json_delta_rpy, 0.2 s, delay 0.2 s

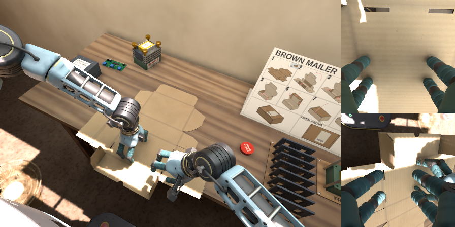R 357 -129 949, 0 51 -86, 0 86 51, 40, tips 18 -28 131, 19 28 131, -19 28 131, -19 -28 132. L 412 23 857, 0 0 -100, 100 1 0, 80, tips 19 48 131, 19 -48 131, -19 -48 131, -19 48 131. Base. Camera 172 -205 1512, 55 22 -81, 43 -90 5

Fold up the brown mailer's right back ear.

{"right": {"position": {"x": 41.6, "y": -19.4, "z": -5.4}}, "left": {"position": {"x": -0.5, "y": 0.3, "z": 2.0}, "rotation": {"roll": 0.0, "pitch": -3.0, "yaw": 0.0}, "grip": 0.71}}
